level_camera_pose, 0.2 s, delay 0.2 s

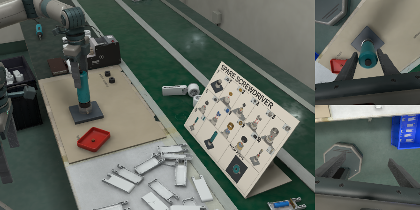R -386 660 714, 0 100 0, 19 0 -98, 128. L -298 727 1244, 0 100 1, 25 -1 97, 58. Base. Camera 897, 0 56 83, 100 0 0
R404665428500600500519500402128 L426682561500600501525499597058 B500500500

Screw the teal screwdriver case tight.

L426682561500600500466499594058
